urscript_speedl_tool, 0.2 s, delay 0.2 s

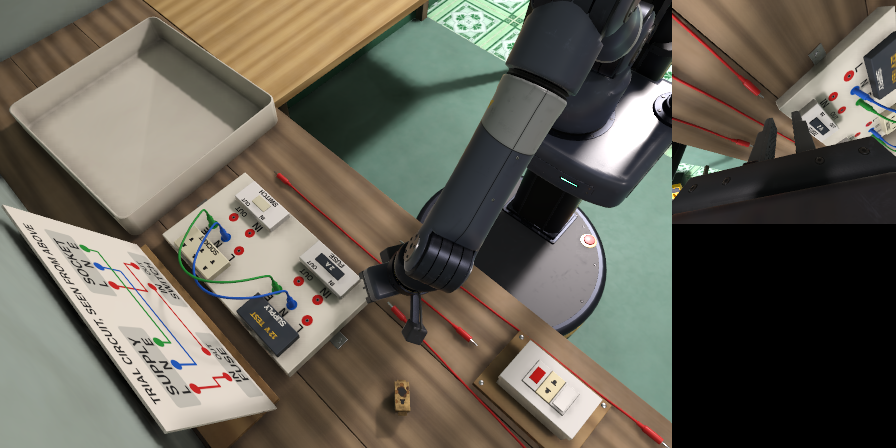R 30 774 335, -29 93 24, -92 -20 -33, 23. Camera 853, -5 86 51, 100 6 0

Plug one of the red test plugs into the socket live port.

speedl(in_tool([0.100, -0.044, -0.044, 0.01, -0.52, -0.48]), a=5)
rq_move(201)
